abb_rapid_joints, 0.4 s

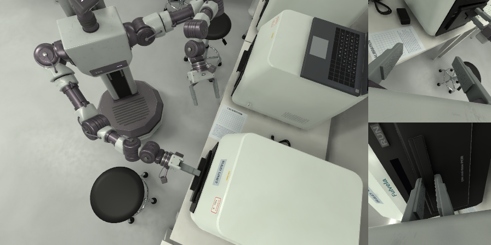R joints 62 -7 -39 57 -20 -20 -53, 772 205 894, 71 70 -12, -9 -9 -99, 20. L joints 12 99 12 142 -61 -19 -33, 478 371 926, 83 -5 -56, 2 -99 12, 104. Torso joints 503. Camera 820 73 1751, -31 18 -93, 39 92 4
T_ROB_R: MoveAbsJ [61.7,-7.5,-39.3,57.2,-20.0,-19.7,-53.1], vmax, fine, tool0;
T_ROB_R: g_MoveTo 20.0;
T_ROB_L: MoveAbsJ [12.4,98.7,11.6,142.4,-61.4,-19.1,-33.0], vmax, fine, tool0;
T_ROB_L: g_MoveTo 104.0;
Set_torso [503.4];

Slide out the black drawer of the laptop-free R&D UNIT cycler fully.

T_ROB_R: MoveAbsJ [52.7,2.0,-36.6,82.1,-26.8,-31.0,-47.1], vmax, fine, tool0;
T_ROB_R: g_MoveTo 0.4;
T_ROB_L: MoveAbsJ [12.7,98.6,11.6,142.4,-61.6,-19.0,-32.9], vmax, fine, tool0;
